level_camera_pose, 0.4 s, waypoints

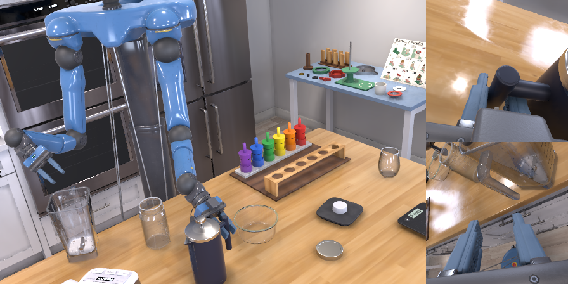R -688 821 1499, 69 61 -38, -72 51 -48, 40. L -48 914 1188, 58 44 -68, -74 -6 -67, 25. Base. Camera 1049, -5 44 89, 99 11 0
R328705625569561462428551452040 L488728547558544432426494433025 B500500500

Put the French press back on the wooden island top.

L488729547558545432426495433000
